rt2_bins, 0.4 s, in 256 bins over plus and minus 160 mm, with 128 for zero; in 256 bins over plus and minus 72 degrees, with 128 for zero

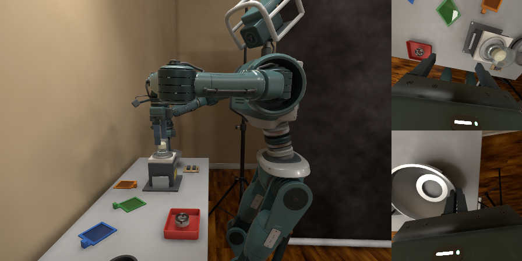R 493 -298 72, -1 -1 -100, 14 -99 0, 4. L 425 122 237, 0 1 -100, 3 -100 -1, 94. Base. Camera 220 909 425, 9 -98 -19, -100 -9 -1

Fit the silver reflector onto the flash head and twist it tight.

0 128 128 128 128 128 128 255 111 202 125 128 127 128 9 128 128 128
